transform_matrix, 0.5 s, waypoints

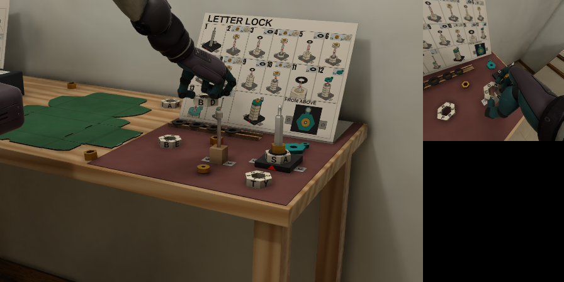R 379 -371 140, 32 19 -93, 50 -86 0, 28, tips 16 18 107, 16 76 108, 6 45 63, -10 43 56, -21 42 51. Base. Camera -751 -866 465, 87 37 -32, 39 -92 1
matrix: 0.801 0.504 0.324 0.379 0.466 -0.864 0.191 -0.371 0.376 -0.002 -0.927 0.140; gripper: 0.028; thumb: 0.016 0.018 0.107; index: 0.016 0.076 0.108; middle: 0.006 0.045 0.063; ring: -0.010 0.043 0.056; little: -0.021 0.042 0.051
base: 0.000 0.000 0.000

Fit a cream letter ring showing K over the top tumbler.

matrix: 0.348 0.926 0.146 0.404 0.858 -0.377 0.349 -0.473 0.378 0.004 -0.926 0.186; gripper: 0.013; thumb: 0.016 0.027 0.105; index: 0.017 0.067 0.105; middle: 0.006 0.046 0.063
